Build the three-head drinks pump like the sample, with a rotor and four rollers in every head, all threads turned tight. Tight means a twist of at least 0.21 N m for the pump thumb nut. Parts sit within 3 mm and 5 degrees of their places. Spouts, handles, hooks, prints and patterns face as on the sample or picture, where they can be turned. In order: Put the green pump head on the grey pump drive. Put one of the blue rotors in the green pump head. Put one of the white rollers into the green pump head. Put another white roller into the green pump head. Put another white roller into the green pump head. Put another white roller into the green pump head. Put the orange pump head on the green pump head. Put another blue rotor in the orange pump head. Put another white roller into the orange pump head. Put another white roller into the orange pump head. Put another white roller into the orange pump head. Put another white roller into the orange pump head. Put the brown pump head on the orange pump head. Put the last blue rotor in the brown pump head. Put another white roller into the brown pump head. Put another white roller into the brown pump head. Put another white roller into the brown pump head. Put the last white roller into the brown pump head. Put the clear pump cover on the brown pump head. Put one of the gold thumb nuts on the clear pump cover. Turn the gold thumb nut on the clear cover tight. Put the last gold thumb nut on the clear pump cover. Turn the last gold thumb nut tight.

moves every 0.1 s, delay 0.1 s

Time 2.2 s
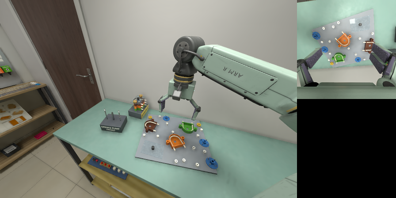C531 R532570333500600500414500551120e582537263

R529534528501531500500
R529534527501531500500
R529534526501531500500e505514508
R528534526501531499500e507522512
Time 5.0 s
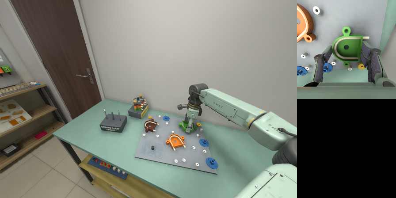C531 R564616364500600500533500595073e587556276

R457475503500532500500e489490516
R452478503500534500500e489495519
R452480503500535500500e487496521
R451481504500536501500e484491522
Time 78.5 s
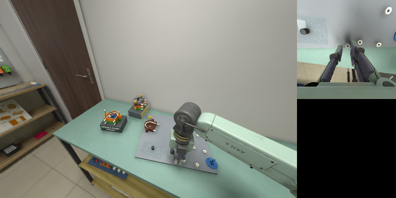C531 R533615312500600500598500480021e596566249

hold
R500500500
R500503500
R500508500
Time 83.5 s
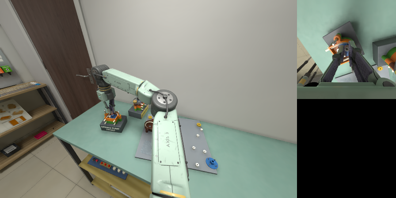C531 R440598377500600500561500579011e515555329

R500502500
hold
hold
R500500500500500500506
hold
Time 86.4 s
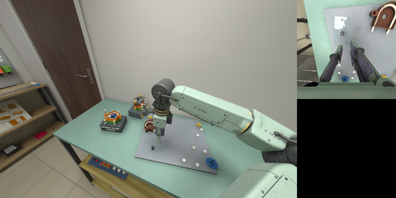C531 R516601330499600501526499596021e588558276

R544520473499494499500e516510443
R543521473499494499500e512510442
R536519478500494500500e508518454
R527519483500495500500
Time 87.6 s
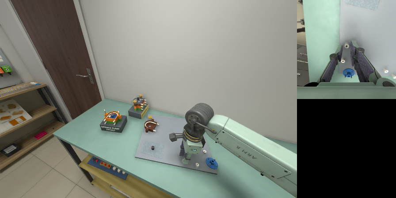C531 R543616313500600500513500599021e597570242

R500509500
R500506500500500500488
R500503500
R500502500
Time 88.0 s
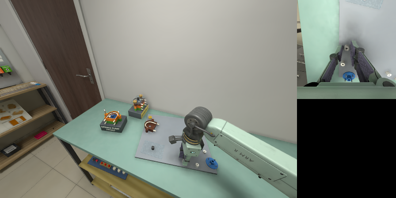C531 R543620313500600500513500599020e597572242

hold
R500500500500500500497
hold
hold
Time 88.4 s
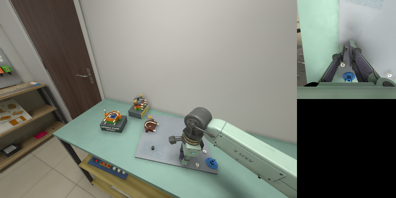C531 R543620313500600500513500599011e597572242

hold
hold
R498490501
R494480504500499500500
R481475512500497500500
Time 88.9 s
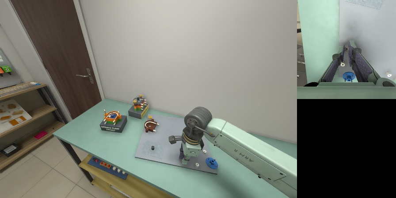C531 R543618313500600500513500599011e597571242

R468473521500495500500
R462475525500495500500
R460477526500495500500
R460479527501494500500
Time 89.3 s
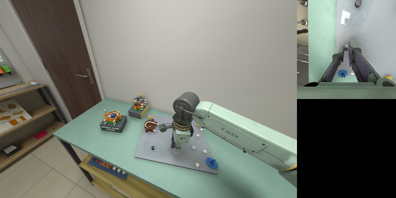C531 R531607321500600500507500600011e594561258

R459479527501494501500
R459481527500495501500
R458481527500495500500
R457482528500494500500
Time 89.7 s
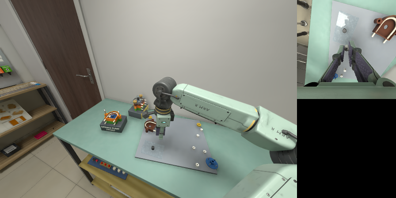C531 R513598332500600500499500600011e585553279

R457483528501494501500
R459484527501495501500
R458484528501495500500
R457486529501494500500
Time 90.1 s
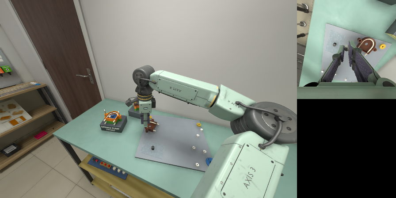C531 R495591344500600500490500600011e570546297

R457487529500494500500
R458488528500494501500
R456489529501494501500
R456492529501495500500
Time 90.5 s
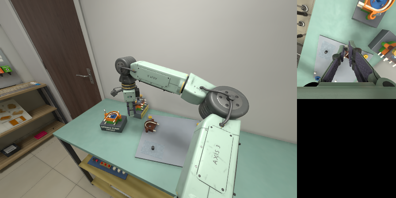C531 R476584357500600499482501598011e551543312

R457496529501495500500
R457502529501494500500
R460508528501494500500
R469517522501495500500
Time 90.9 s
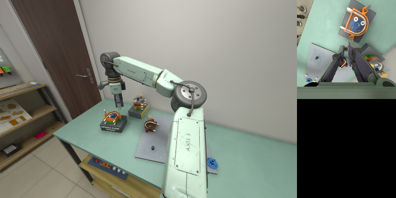C531 R457582369500600499474501596011e530543322

R481524514501497501500
R492529507501498501500
R499528503
R501518501
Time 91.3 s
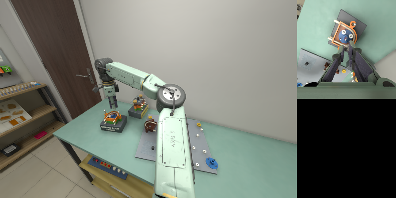C531 R447591375500600499468501595011e520549326

hold
hold
hold
R501504500
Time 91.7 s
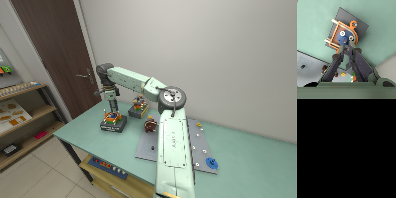C531 R447596376500600500468500595011e522551327

R501508500
R500510500
R500508500
hold
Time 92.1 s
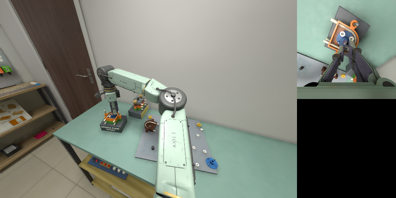C531 R447599375500600500468500595011e522552327

hold
R500500500
hold
R500500500500500500506
hold
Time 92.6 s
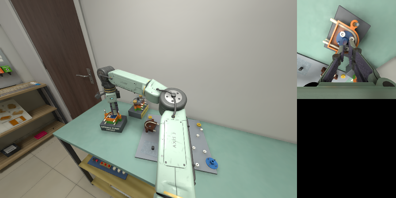C531 R447599376500600500468500595011e523552327

hold
hold
R500497500
R500482500
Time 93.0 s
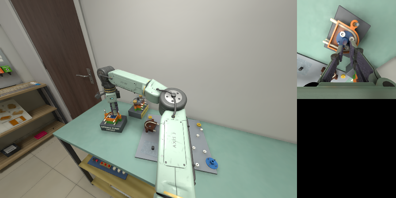C531 R447599376500600500468500595017e523552327

R501466500500499500504
R505467497500498500500
R512478494500496500500
R528487489500493500500
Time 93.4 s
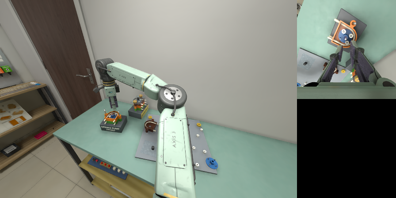C531 R448589375500600500467500594021e521548326

R542491483500490500500
R549497480500489500500
R551503480500488499500
R552507479499488499500
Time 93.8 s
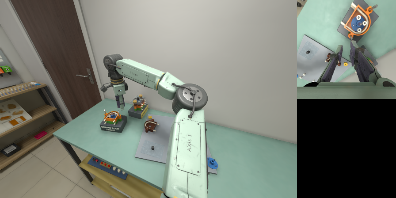C531 R464585369499600501455499589021e537546320

R552509478499488500500
R551510479499489500500
R551511479499489499500
R550512480499489499500
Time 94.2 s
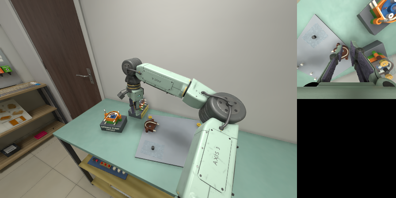C531 R486588360500600501440499580021e559550310

R550514480499488500500
R551515479499488500500e538515464
R549514480499488500500e533502457
R550515480499488499500e530504456
